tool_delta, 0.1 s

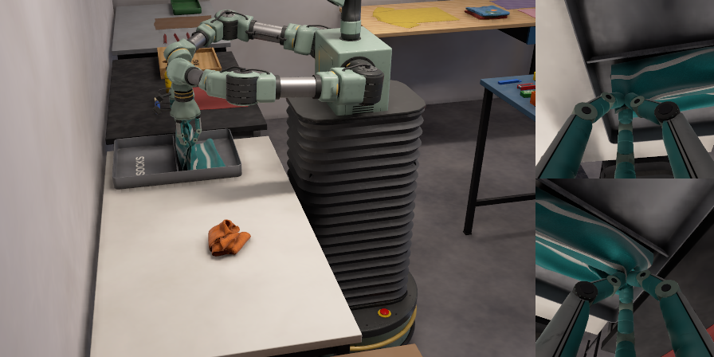R -312 860 2060, 1 100 0, -18 0 98, 2, tips 0 -6 148, 9 5 148, -8 7 148. L -280 858 1883, 0 100 0, -54 0 84, 2, tips 0 8 148, 7 -4 149, -9 -4 149. Base. Camera 977, -1 47 88, 100 2 0

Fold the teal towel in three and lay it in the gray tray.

R468500530500501500529t500527482i470482474m530480474 L471488529500500500532t500474483i468519473m534519473 B500500500
